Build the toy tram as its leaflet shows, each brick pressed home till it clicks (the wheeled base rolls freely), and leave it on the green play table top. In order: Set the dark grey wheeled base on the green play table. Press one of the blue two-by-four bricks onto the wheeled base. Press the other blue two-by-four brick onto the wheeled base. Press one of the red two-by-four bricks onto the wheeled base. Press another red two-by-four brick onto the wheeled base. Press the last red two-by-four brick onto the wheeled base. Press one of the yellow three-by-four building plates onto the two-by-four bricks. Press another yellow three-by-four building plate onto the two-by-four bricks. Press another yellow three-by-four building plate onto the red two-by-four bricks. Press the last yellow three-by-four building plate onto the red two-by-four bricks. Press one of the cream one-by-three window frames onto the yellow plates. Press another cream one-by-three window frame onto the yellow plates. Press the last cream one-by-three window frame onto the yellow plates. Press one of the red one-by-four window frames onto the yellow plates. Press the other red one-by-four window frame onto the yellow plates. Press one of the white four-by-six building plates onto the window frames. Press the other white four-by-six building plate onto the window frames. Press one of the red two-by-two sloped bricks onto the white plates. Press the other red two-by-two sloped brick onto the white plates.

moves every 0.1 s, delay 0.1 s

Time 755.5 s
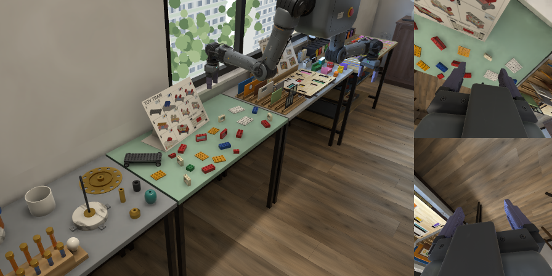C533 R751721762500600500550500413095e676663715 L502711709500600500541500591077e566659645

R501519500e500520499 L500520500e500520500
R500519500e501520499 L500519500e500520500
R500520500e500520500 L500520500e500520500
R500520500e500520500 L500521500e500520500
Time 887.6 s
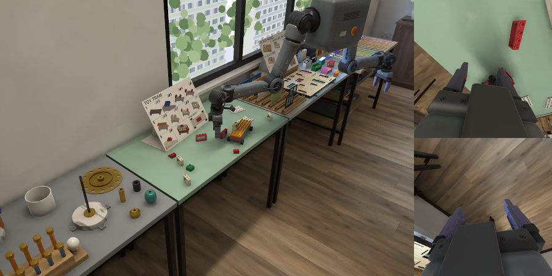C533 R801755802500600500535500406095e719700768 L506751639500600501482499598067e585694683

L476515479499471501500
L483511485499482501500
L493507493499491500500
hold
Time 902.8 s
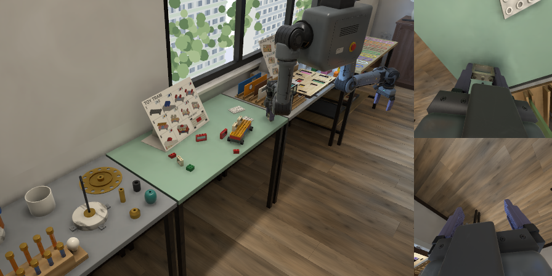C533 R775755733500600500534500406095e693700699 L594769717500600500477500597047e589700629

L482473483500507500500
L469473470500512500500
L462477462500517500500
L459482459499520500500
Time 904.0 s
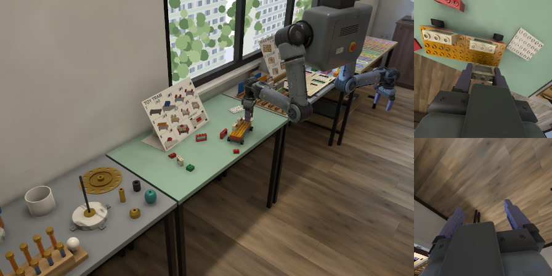C533 R775755733500600500534500406095e693700699 L554749677500600500541500591047e605694602

L499507499500500500500
L500505500
hold
L501501500
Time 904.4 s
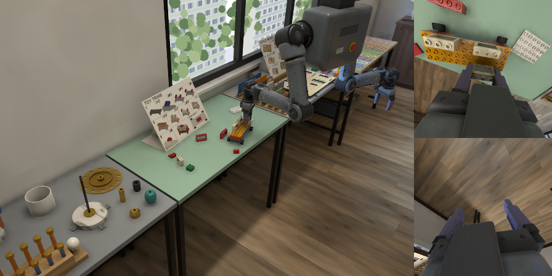C533 R775755733500600500534500406095e693700699 L553752676500600500542500591047e605694603

L500501500
hold
hold
hold
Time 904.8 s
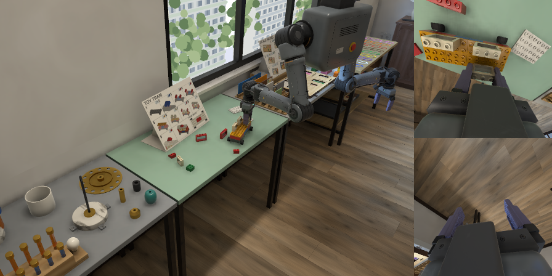C533 R775755733500600500534500406095e693700699 L553752676500600500542500591047e605694603

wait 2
L500500499
hold
L500501499
L500502499
L500502499
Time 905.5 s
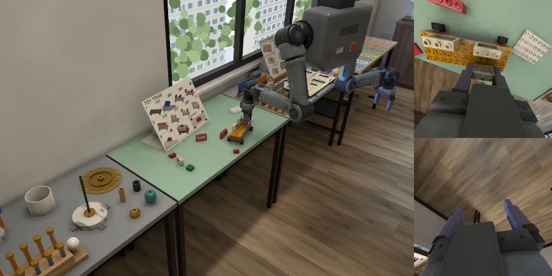C533 R775755733500600500534500406095e693700699 L553752676500600500542500591047e606694602

L500502500
L500503500
L501503500
L501504499
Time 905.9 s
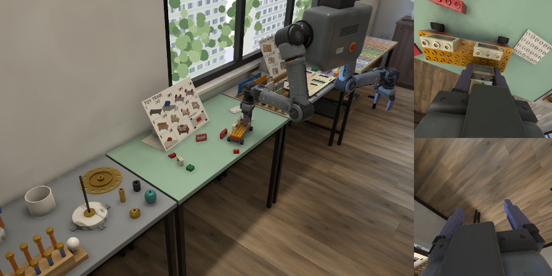C533 R775755733500600500534500406095e693700699 L553753676500600500542500591047e606694603

L501506498
L502507498
L502506498499500499500
hold
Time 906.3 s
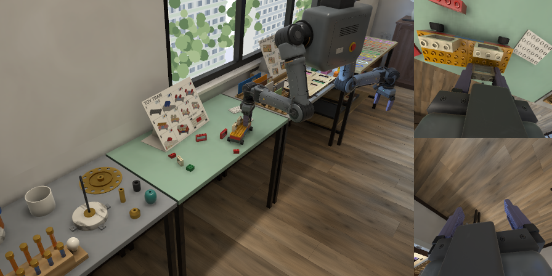C533 R774755733500600500534500406095e693700699 L553754676500600500542500591047e606693602

hold
hold
hold
hold
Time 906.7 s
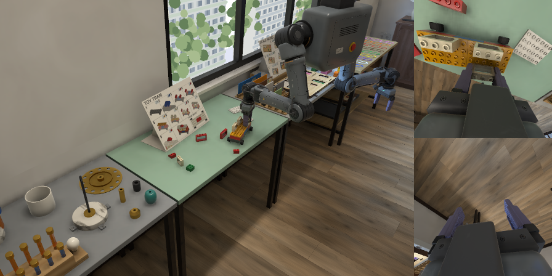C533 R774756733500600500534500406095e693700699 L553754675500600500542500591047e606693602

L502505499
L502503500
L501500501500500500510
hold
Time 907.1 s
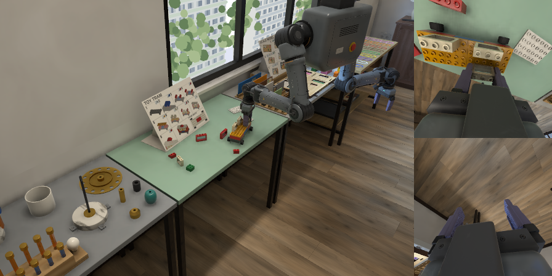C533 R774755733500600500534500406095e693700699 L553754676500600500542500591047e606694603

L500500500
hold
hold
hold
L500498500
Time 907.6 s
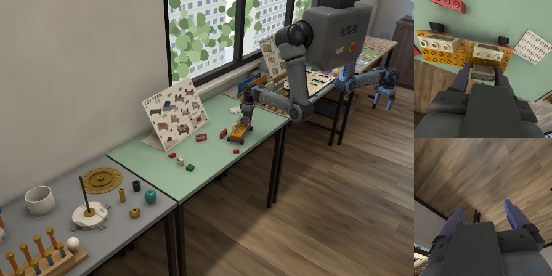C533 R775755733500600500534500406095e693700699 L553754676500600500542500591057e606694603

L500487500
L499477499500499500510
L492474494500497500500
L483477486500495500500
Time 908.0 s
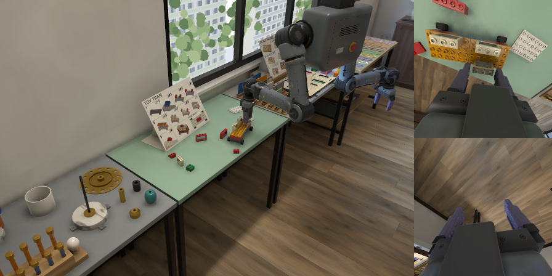C533 R775755733500600500534500406095e693700699 L553747675500600500541500591057e606693602

L469487476500489500500
L456497466500482500500
L451502462500477500500
L450504461499474500500
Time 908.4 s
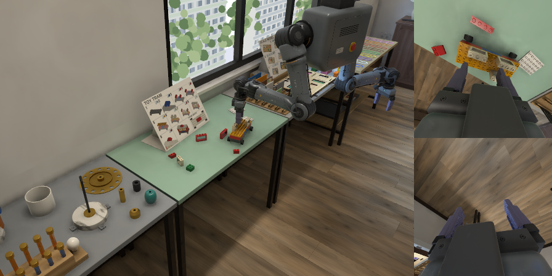C533 R775755733500600500534500406095e693700699 L537743663500600501521499598067e610694608

L450506460499473500500
L449506460499473501500
L449508460499474501500
L448510460499475501500
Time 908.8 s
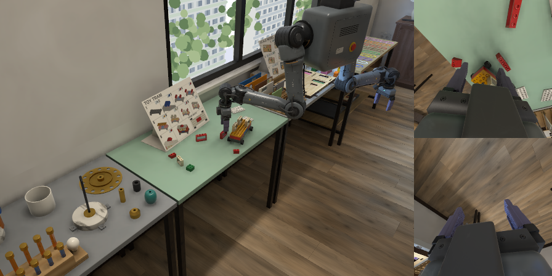C533 R775755733500600500534500406095e693700699 L516745645501600500481500598067e603698619

L449510461500477501500
L449510461500480501500
L449510460499486500500
L448510460499493500500
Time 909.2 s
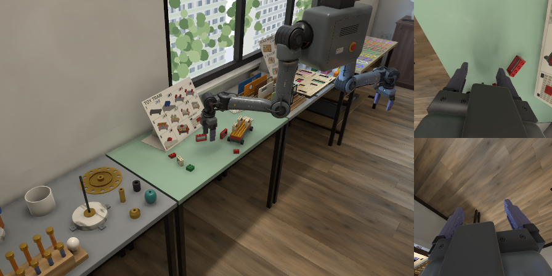C533 R775755733500600500534500406095e693700699 L494750628501600501450499587067e586700626

L448510460
L450510461
L452510462
L455508465
